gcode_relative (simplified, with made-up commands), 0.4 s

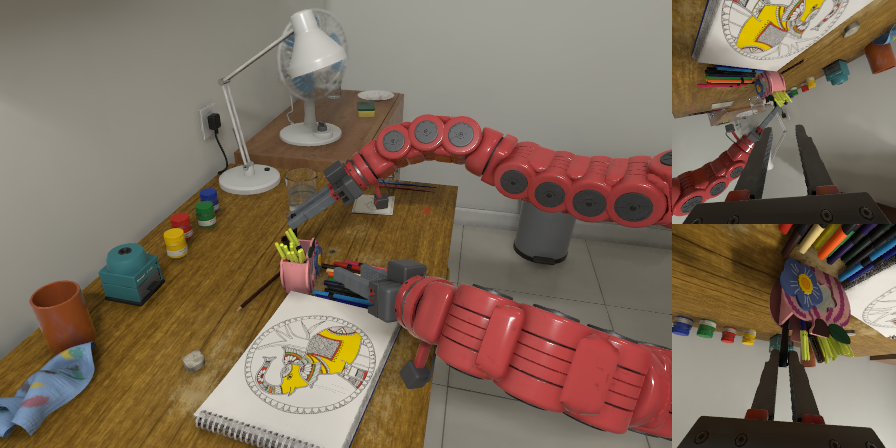R 889 -182 126, 75 36 -56, -42 91 1, 13. L 720 36 184, 68 -66 -30, 73 65 21, 32. Camera 595 562 578, 24 -83 -50, -96 -27 -2

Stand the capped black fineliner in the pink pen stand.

T1 G91 G1 X-6.3 Y-3.2 Z7.8 A0.0 B0.0 C0.0 S21.9
